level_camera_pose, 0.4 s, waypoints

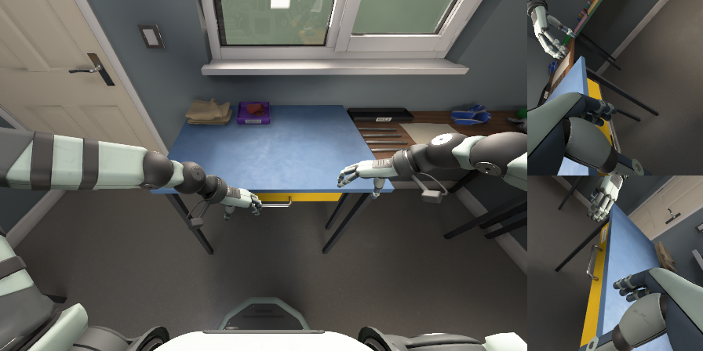R 265 401 298, -5 100 2, -90 -5 43, 80, tips 13 -7 104, 18 86 105, 3 86 105, -11 86 102. L -62 463 252, 1 100 1, -98 1 -19, 80, tips 13 7 104, 18 -85 106, 3 -85 106, -11 -86 102. Base. Head 0 49. Camera 1326, 0 75 66, 100 0 0
R566600325495600502410495543080t500500500i500500500m500500500r500500500 L484616313501600501402501481080t500500500i500500500m500500500r500500500 B500500500 E500500

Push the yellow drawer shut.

done
